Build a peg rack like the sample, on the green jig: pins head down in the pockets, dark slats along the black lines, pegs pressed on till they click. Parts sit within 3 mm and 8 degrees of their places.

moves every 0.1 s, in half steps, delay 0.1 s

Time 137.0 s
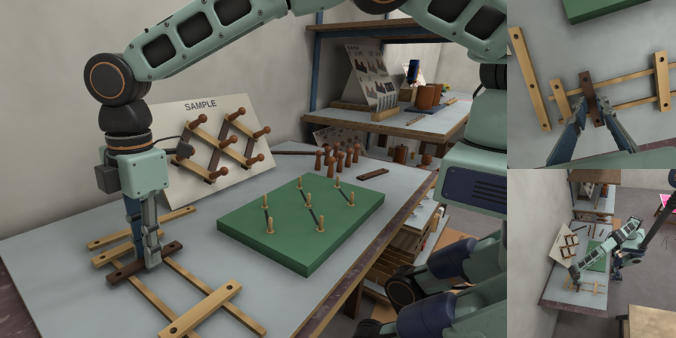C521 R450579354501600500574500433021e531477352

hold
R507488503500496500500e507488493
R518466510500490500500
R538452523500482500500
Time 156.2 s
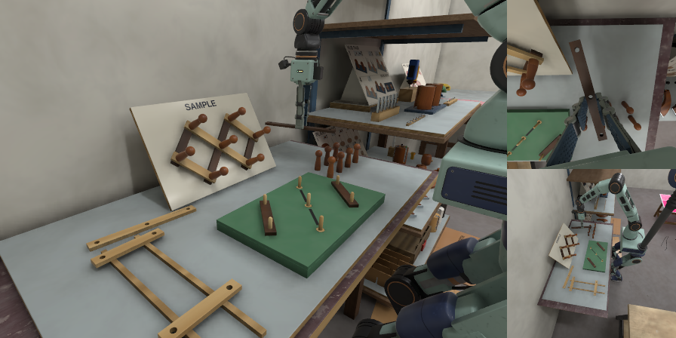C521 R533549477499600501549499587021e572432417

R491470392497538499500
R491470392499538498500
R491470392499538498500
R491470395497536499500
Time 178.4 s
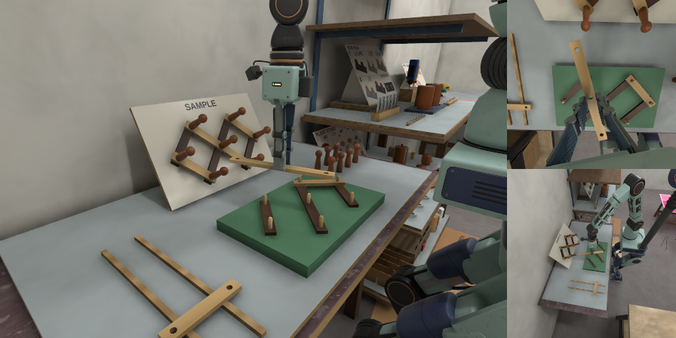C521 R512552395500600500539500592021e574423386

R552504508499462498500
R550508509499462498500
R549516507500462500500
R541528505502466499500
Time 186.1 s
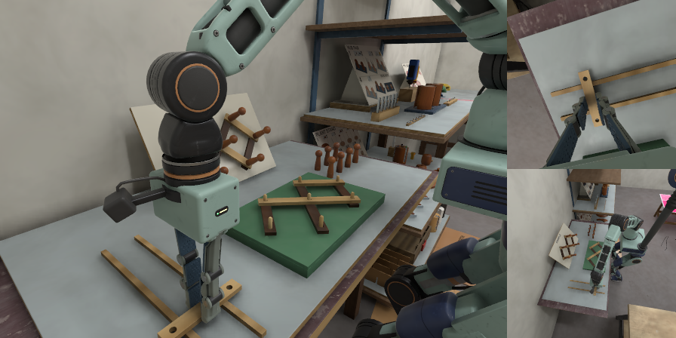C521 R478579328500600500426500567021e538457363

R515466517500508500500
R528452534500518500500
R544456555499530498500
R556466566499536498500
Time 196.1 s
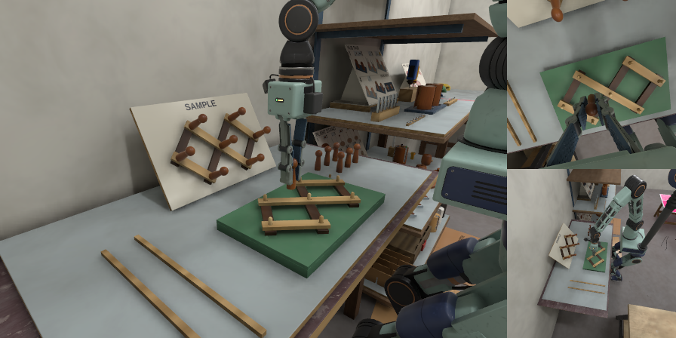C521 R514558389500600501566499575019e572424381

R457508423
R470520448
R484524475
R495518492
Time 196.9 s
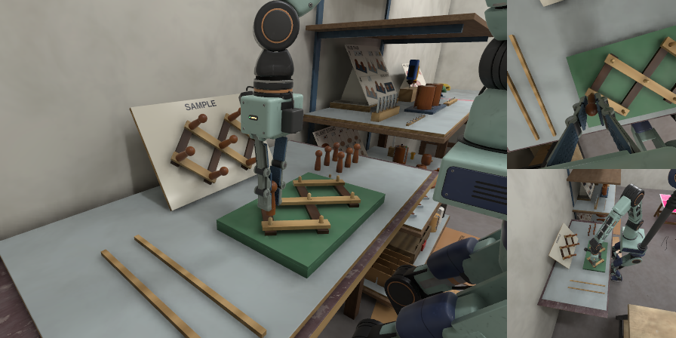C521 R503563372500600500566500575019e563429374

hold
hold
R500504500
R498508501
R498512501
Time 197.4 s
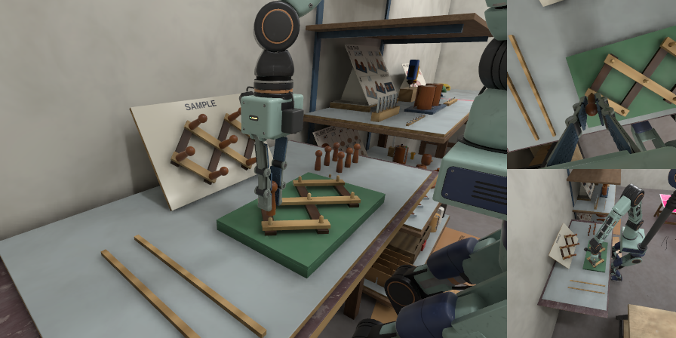C521 R503563372500600500566500575019e563430374

R500512500
R500512500
R500512500
hold
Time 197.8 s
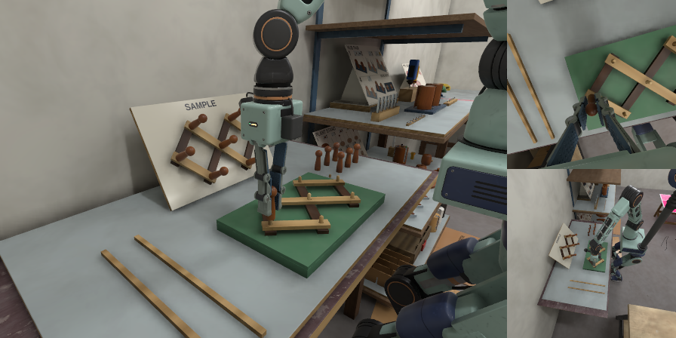C521 R503566372500600500566500575019e561431374

hold
hold
R500508500
R500514500
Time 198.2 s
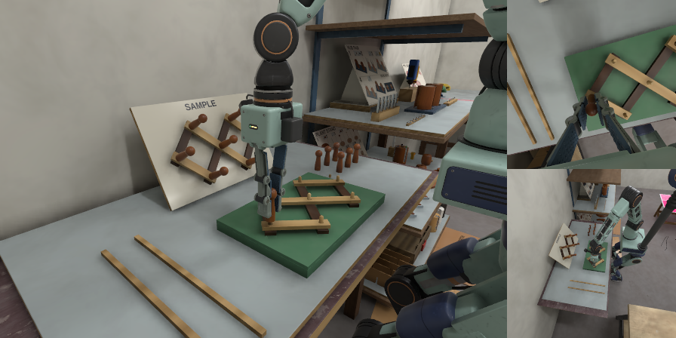C521 R503566372500600500566500575019e561431373

R500518500
R500520500
hold
hold
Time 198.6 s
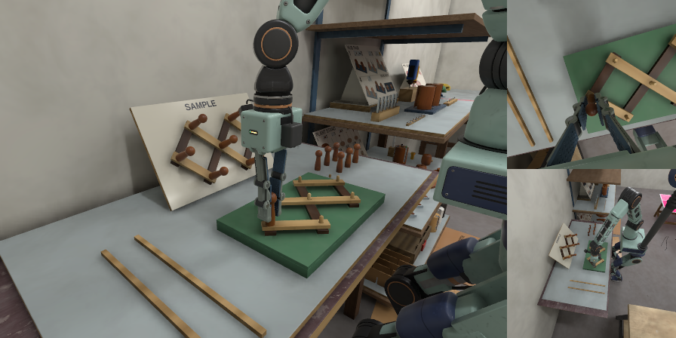C521 R503569372500600500566500575018e559432373

R500502500
R500496500
R500494500
R500494500
hold
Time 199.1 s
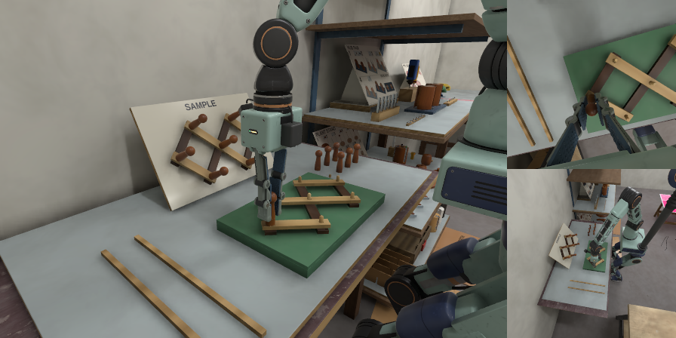C521 R503568372500600500566500575019e560432373

hold
hold
R500502500
R500506500
hold
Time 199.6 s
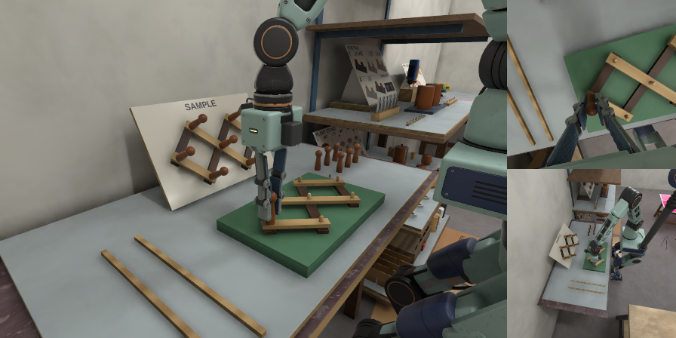C521 R503568372500600500566500575019e560432373

hold
hold
R500500500500500500519
hold
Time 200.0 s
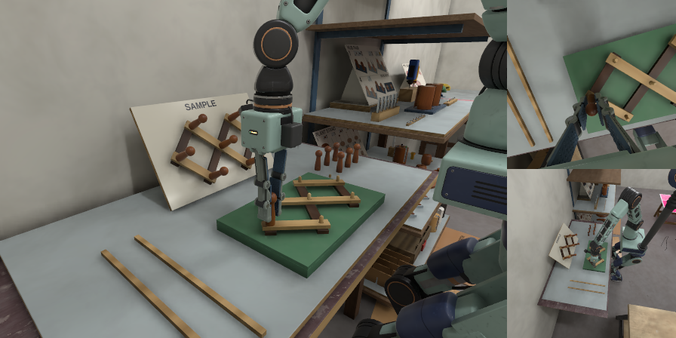C521 R503569372500600500566500575019e560432373

hold
hold
hold
hold
R500484500
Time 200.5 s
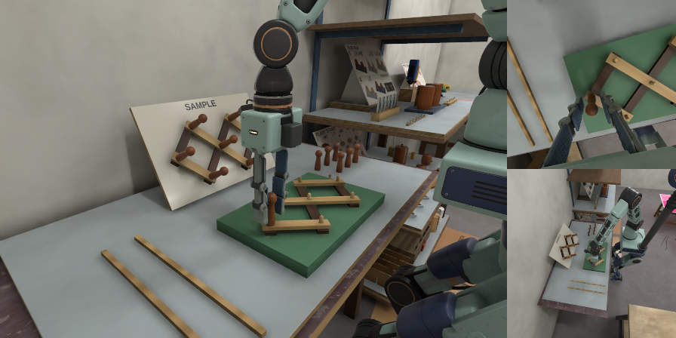C521 R503568372500600500566500575038e560432373

R500456500
R498426501
R500406500
R506402513
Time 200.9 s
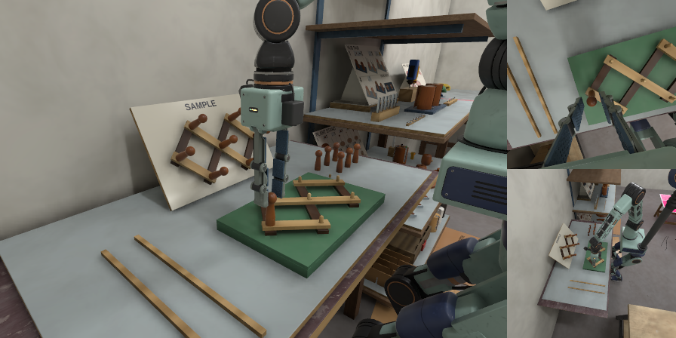C521 R503557372499600500566500575038e565428374

R516414537
R527442566
R538474587
R543500598
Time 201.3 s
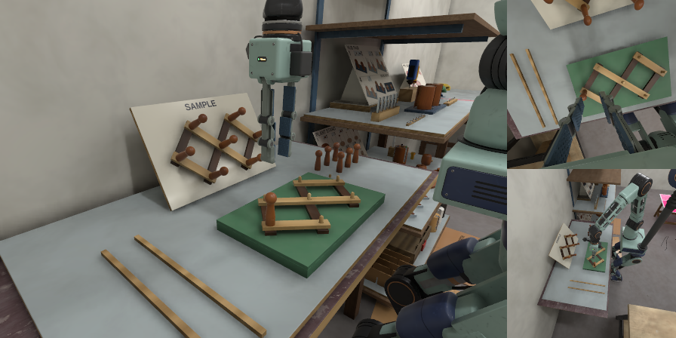C521 R508541382499600500566500575038e578421378

R544512600
R543516598
R543518598
R544518600
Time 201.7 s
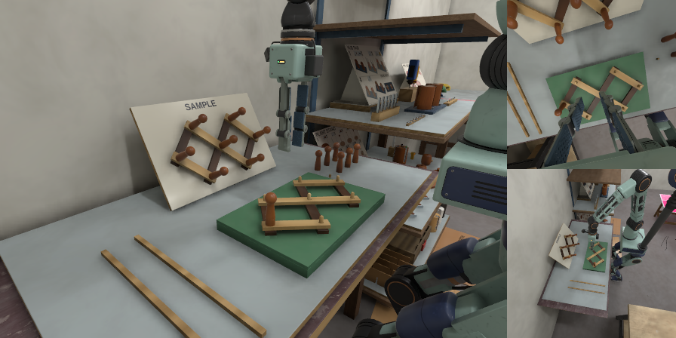C521 R517544403500600500566500575038e583420384

R544518600
R544518600
R545520602e489506524
R544520600
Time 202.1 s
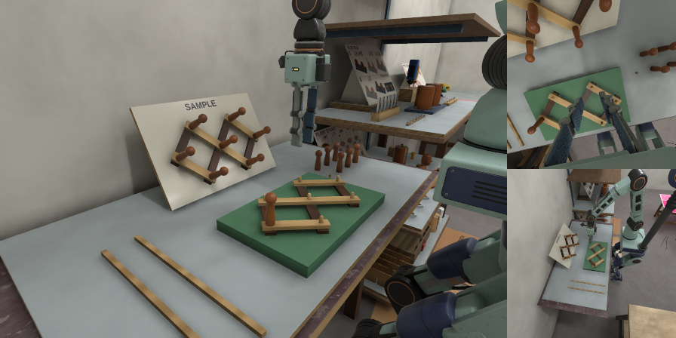C521 R527548425500600500566500575038e583420390

R543518598
R544518600
R544518600
R543520598
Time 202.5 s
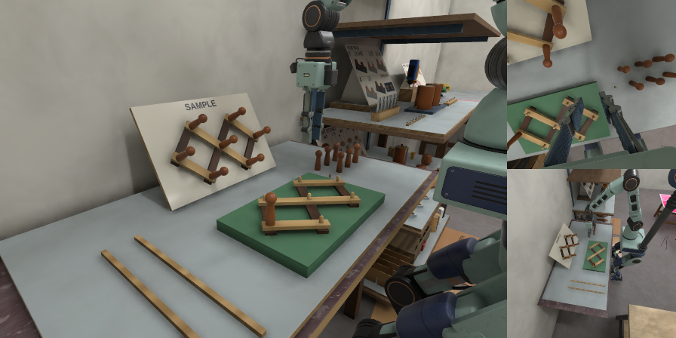C521 R536552446500600499566501575038e580422398

R543522596
R540528590
R533534576
R523536552
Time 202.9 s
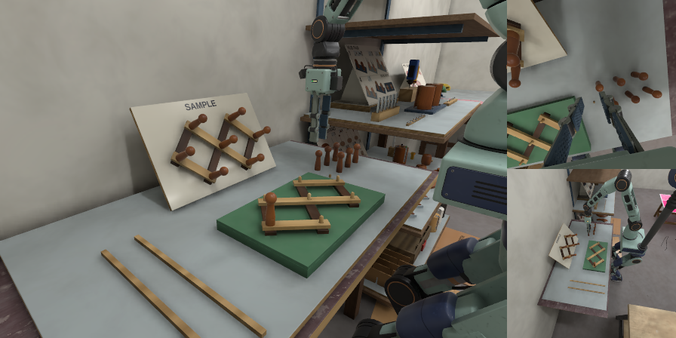C521 R545557466500600499566501575038e577427409

R509532522
R502522503
hold
hold
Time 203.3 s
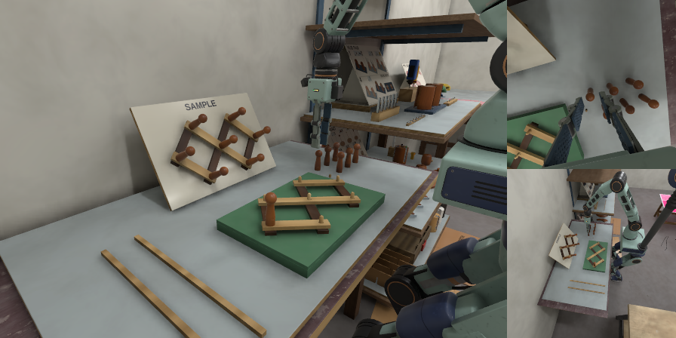C521 R547563470500600500566500575038e574431416

hold
R498528497
R496556493
R497568495
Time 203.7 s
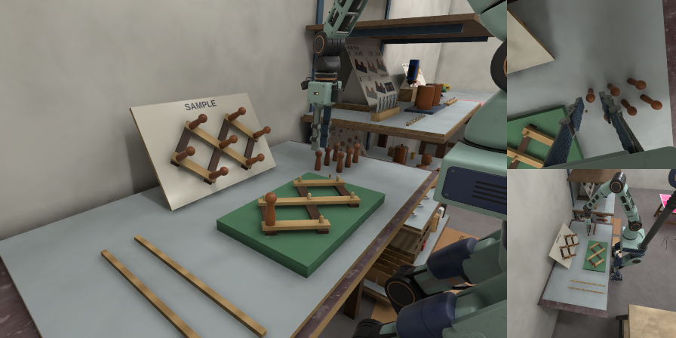C521 R547567470500600500566500575038e573431417

R499562498
R502544499
R500524500
R500508500
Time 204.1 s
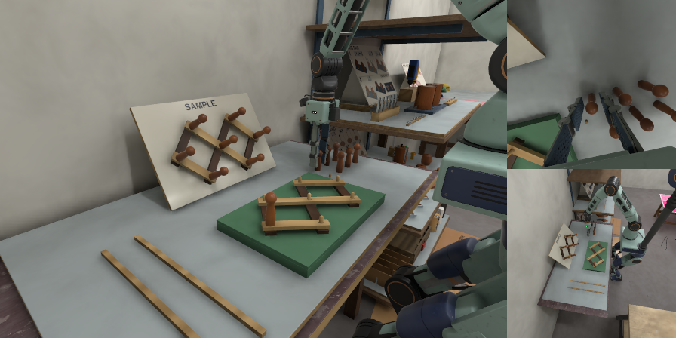C521 R547578470500600500566500575038e568438423

R500504500
hold
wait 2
R500500500500500500462
hold
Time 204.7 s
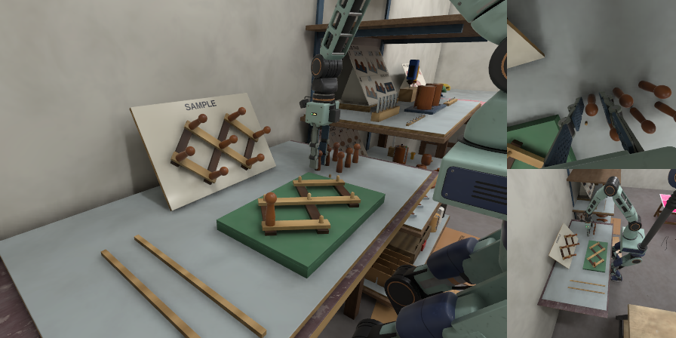C521 R547579470500600500566500575038e568438423

hold
hold
hold
hold
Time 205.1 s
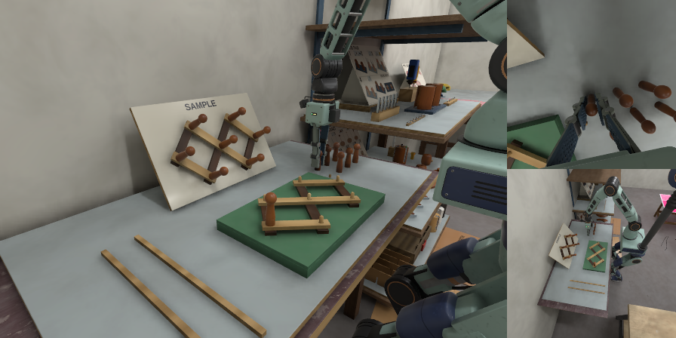C521 R547579470500600500566500575019e568438423

R499486494
R497462483
R492450458
R487454426
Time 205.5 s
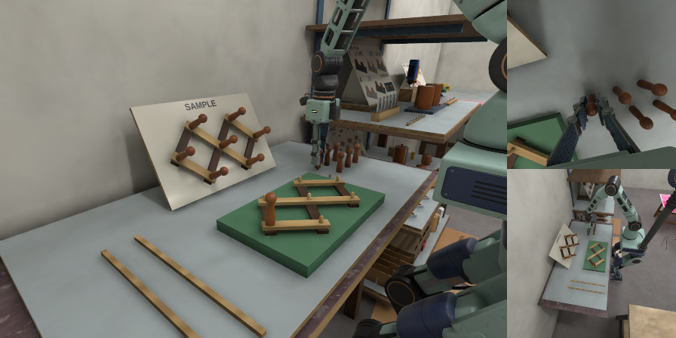C521 R546576468500600500566500575019e569436421

R483466405
R479474395
R479480395
R481484394
